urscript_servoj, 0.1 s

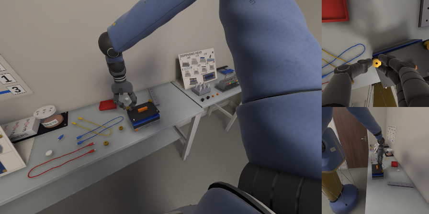R joints 129 19 -131 112 -53 24 -76, 707 -60 120, 0 0 -100, -28 -96 0, 13, tips 0 -18 176, 15 16 177, -15 18 178. Torso joints 618. Base. Camera 134 -37 591, 69 -29 -66, -39 -92 0
servoj([2.2440, 0.3248, -2.2825, 1.9488, -0.9234, 0.4225, -1.3215])
rq_move(234)
set_thumb([0.000, -0.018, 0.176])
set_index([0.015, 0.016, 0.177])
set_middle([-0.015, 0.018, 0.178])
set_torso([0.618])
set_base([0.000, 0.000, 0.0000])

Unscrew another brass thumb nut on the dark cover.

servoj([2.2776, 0.3013, -2.3306, 1.9572, -0.8634, 0.4372, -1.7201])
rq_move(254)
set_thumb([0.000, -0.007, 0.172])
set_index([0.015, 0.011, 0.175])
set_middle([-0.015, 0.009, 0.175])
set_base([0.000, 0.000, -0.0001])
